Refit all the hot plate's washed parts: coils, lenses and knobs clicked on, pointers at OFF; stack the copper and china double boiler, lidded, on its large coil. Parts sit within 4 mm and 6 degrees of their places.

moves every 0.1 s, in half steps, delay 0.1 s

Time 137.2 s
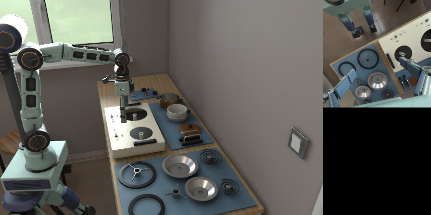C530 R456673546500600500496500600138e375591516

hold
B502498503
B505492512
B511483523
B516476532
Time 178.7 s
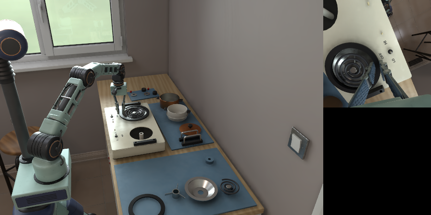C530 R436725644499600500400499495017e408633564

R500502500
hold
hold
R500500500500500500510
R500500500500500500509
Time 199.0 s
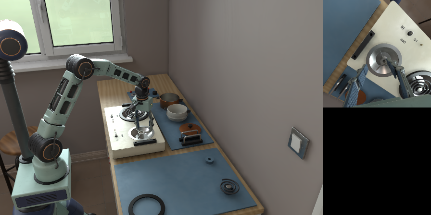C530 R478717584502600505408500538075e417608531

R581508427506520497532
R578508430507520495500
R578508430507520495500
R579508429505520494500
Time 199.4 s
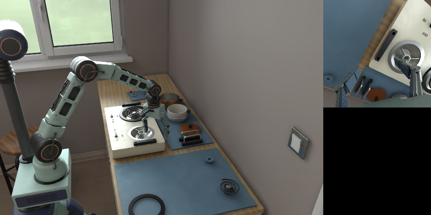C530 R495718569505599510415499552114e422608525

R579508429505520494500
R579508429505520494500
R576508429505520494500
R578508430507520493500
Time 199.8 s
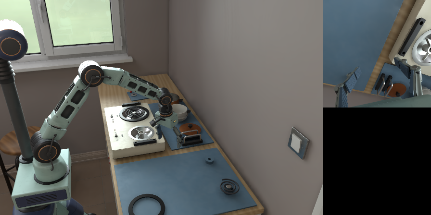C530 R512720553511599513424499565114e430611520

R579508429507522493500
R579508429505522494500
R578508428504520493500
R575508430504520493500
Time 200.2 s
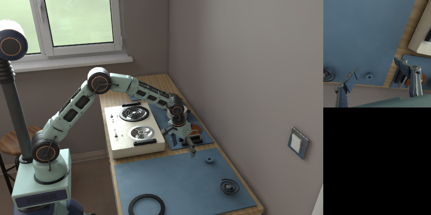C530 R532722536518597516436499577114e440617512

R576508429505520491500
R578508430505520491500
R578508430502520491500
R577508432502520491500
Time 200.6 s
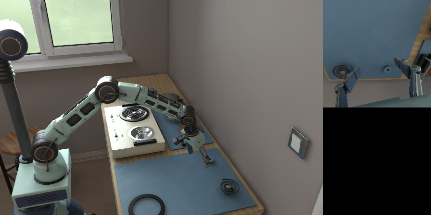C530 R547723522524596516447499585114e447623508

R578508430502520491500
R578506428502520491500
R579508429504520490500
R575512433504520490500
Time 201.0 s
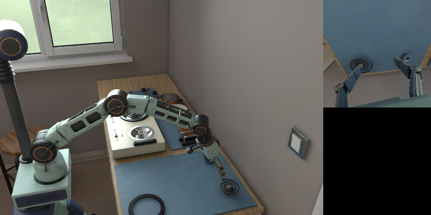C530 R564725507532594514461500592114e456634501

R568516438502520491500
R553524454501516493500
R526534478501510493500
R508530494500506494500
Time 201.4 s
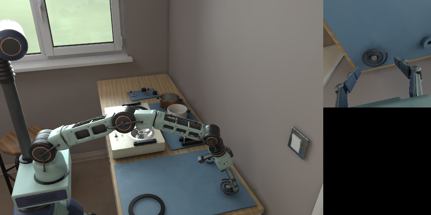C530 R577729495538592511473500596114e464650495

R501512499
hold
hold
hold
R500510503
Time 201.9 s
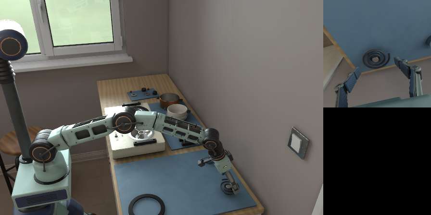C530 R577732495540591510475500597114e464650495

R502520504500502500500
R502524504
R501520501
R500512500
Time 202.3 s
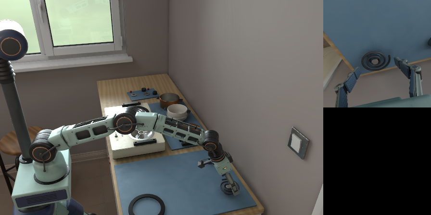C530 R578735495540591510476500597114e465652495

hold
hold
R500500500500500500473
hold
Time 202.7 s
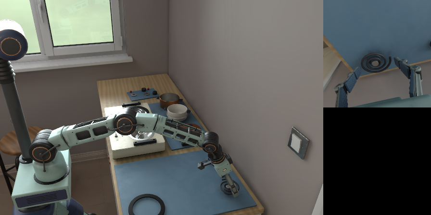C530 R578737495540591510476500597114e465653495

hold
hold
hold
hold
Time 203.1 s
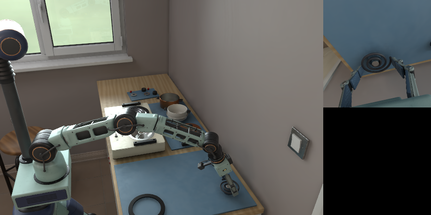C530 R578737495540591510476500597096e465653495

hold
hold
hold
hold
R499480501
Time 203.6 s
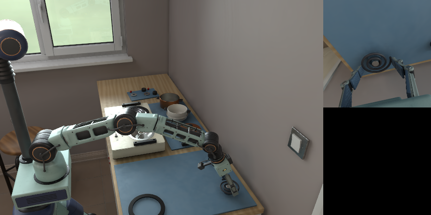C530 R578737495540591510476500597096e465653495

R495462506
R474452525e478446526
R450460549
R432470562
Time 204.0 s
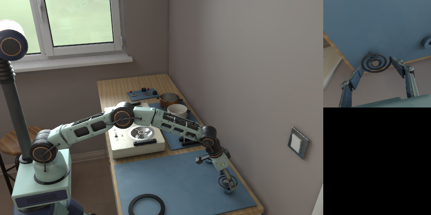C530 R572729501540591510476500597096e460641500

R423480568
R421486571
R421486574
R422484572
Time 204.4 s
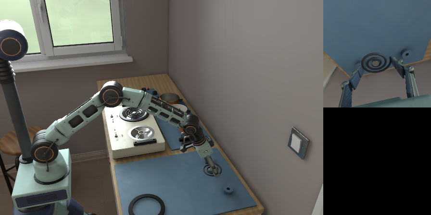C530 R557726514540591510476500597096e451628507

R424486571
R424486571
R424486571
R422486572
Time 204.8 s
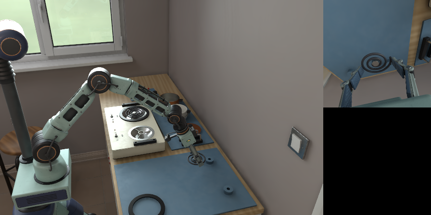C530 R540723530540591510476500597096e438616516

R422486572
R425484572
R424486571
R422486572
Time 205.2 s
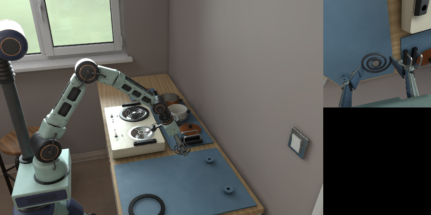C530 R523720546540591510476500597096e425609523

R424486571
R424486574
R425486572e440488529
R424486571
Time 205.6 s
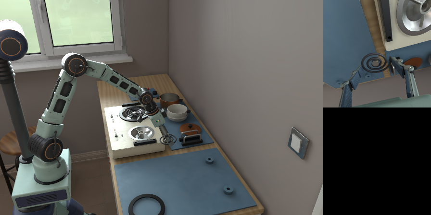C530 R506717561540591510476500597096e412605529

R422484572
R424484571
R422486572
R422488572
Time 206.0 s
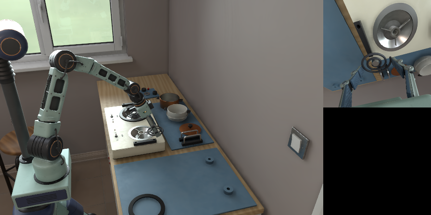C530 R489713577540591510476500597096e399602534

R426492571500498500500
R436518561
R448542547
R473550527
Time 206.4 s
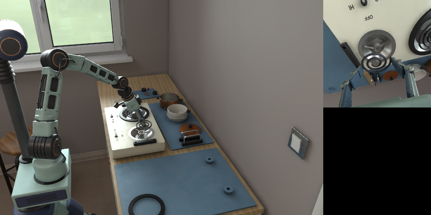C530 R474715591540591509475501597096e389603538

R489542509
R499524501
hold
hold
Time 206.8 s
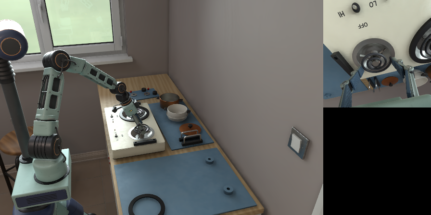C530 R472723593539591510475500597096e388606543

hold
hold
R501506499
R501512499
R500514500
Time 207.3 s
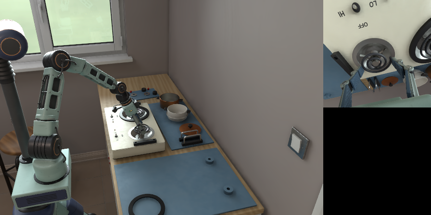C530 R472723593539591510475500597096e389607543

R500512500
R499512499
R499512499
R500508500
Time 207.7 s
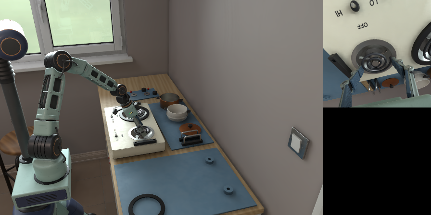C530 R472726593539591510475500597096e390608545

hold
hold
R500502500499500501514
hold
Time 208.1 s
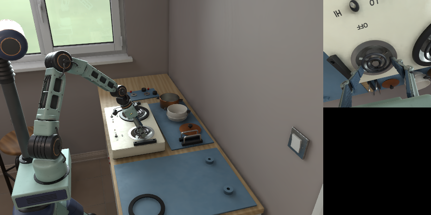C530 R472727593539591510475500597096e390608545

hold
R500500500499500499500
hold
hold
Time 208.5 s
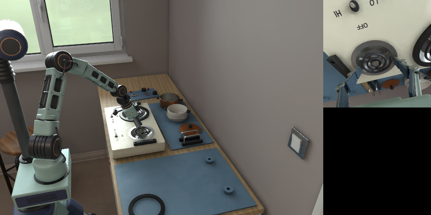C530 R472727593539592510475500597110e390608545

R500494500
R500486500
R500480500
R501480501
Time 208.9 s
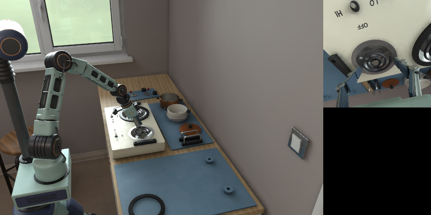C530 R472726593539592509475501597110e390608545

R501484501
hold
R499498501
R499500501500500500469
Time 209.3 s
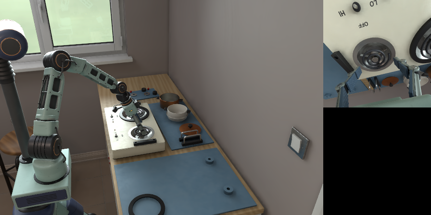C530 R472723593539592509475501597110e389606543

hold
hold
hold
hold
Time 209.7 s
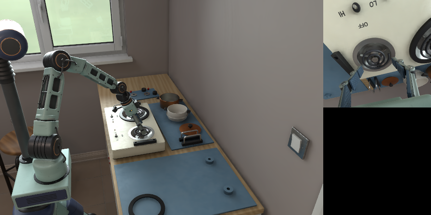C530 R472723593539592509475501597093e389607543

hold
R500502500
R503514500
R504526501
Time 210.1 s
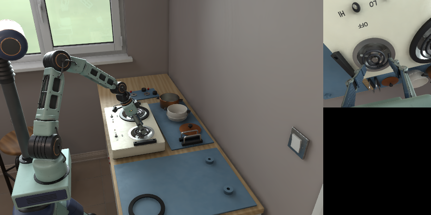C530 R472723593539592509475501597079e389607543

R504530501
R504540501
R506542500
R506540500
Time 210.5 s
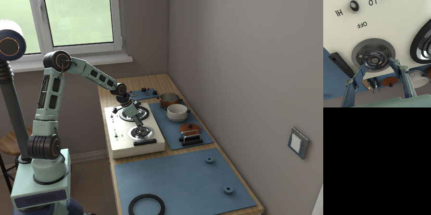C530 R472724594540591510475500597081e390608545

hold
hold
R504526498499500501503
R501512499
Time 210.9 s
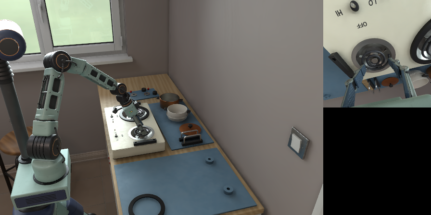C530 R472724594540591510475500597081e390608545

R500500497
R497488497500500500524
R499486499
hold
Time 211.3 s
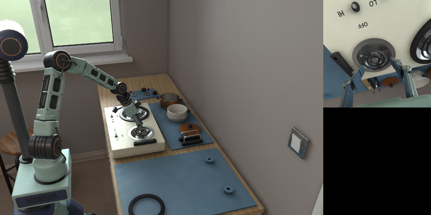C530 R472723593539592509475501597096e389607544

hold
R500502500
R500510500
R500518500
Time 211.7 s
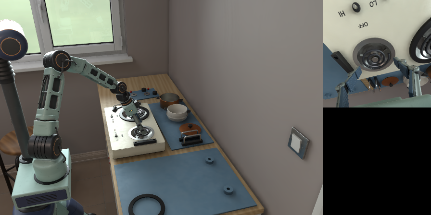C530 R472723593539592509475501597110e389606543

R500522500
R501518499
R501512499
hold
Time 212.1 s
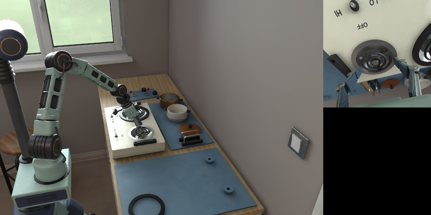C530 R472727593539592509475501597110e390608545

hold
R499500499500500500477
hold
R500500500
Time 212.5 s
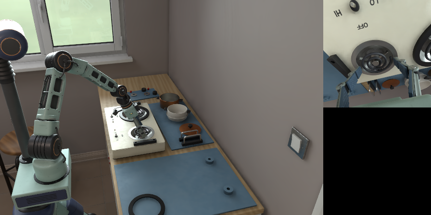C530 R472727593539592509475501597104e390608545

hold
hold
hold
hold
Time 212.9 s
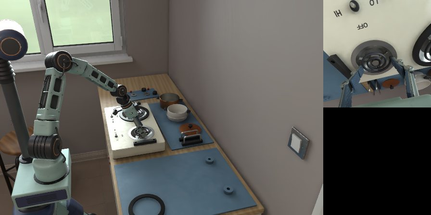C530 R472727593539592510475500597096e390608545

R500498500
R500496500
hold
hold
R500496500500500500513
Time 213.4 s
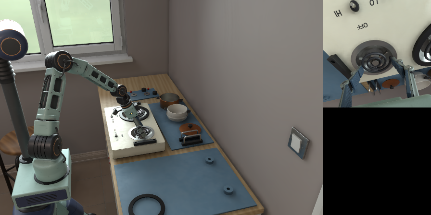C530 R472727593539592510475500597096e390608545

hold
hold
R500500500
R500490500
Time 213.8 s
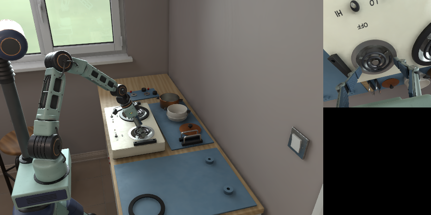C530 R472726593539592510475500597109e390608545

R501472499
R502454486499502504460e491482475
R503442462498504509460
R506456435498506511460
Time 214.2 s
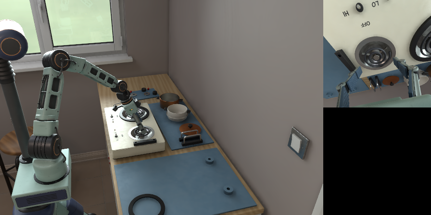C530 R472719591537592509476501597104e389606542

R511484409498506511460
R510508398498506511460
R509514396498504511462
R510514395496504510500
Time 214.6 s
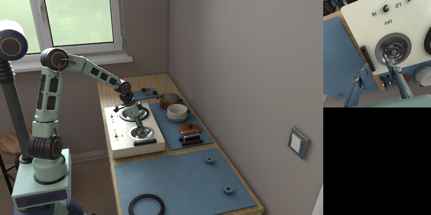C530 R474716571530595506480500598050e392600530

R511514393498506509500
R511514396498506509500
R510514395498506511500
R509516396498506511500
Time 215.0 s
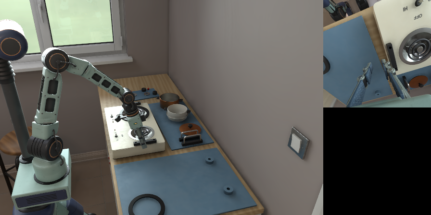C530 R476719548523597504484500599033e396597521

R510514398496504510500
R510514395496504510500
R510514395498506511500e526504489
R511516396499506510500
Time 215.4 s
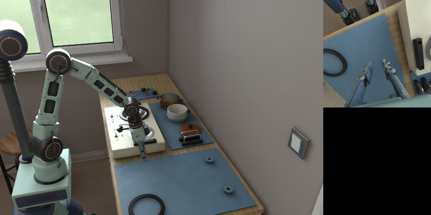C530 R479722525515599502487500599033e401596514

R510514398498504509500
R509514396496504510500
R510514398498506511500
R510526403499506510500
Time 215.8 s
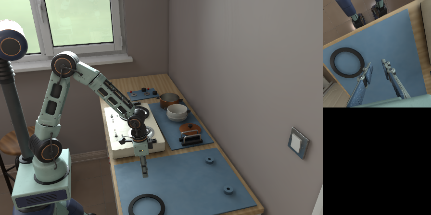C530 R481725502507600501491500600033e409598511

R508544420499504510500
R504552446498504509500
R503548476
R500532494499502501500
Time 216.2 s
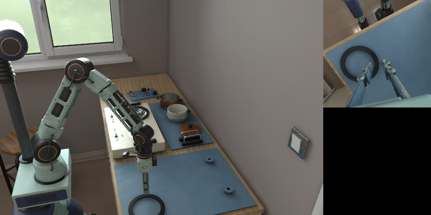C530 R482735487500600501494499600033e422603509

hold
R500502500
hold
hold
R500510500
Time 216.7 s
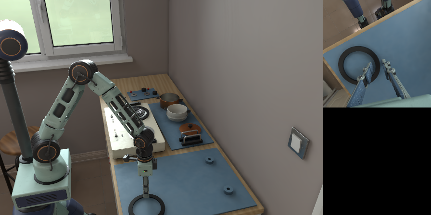C530 R482737487500600500495500600033e425605510

R500520500
R501524499
R503520500
R501512501
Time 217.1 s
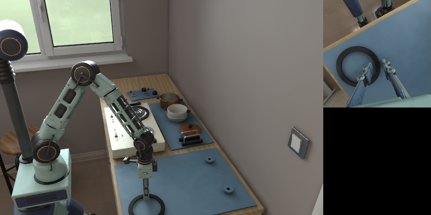C530 R482741487500600500495500600033e428607510

hold
hold
R500500500500500500475
R500500500
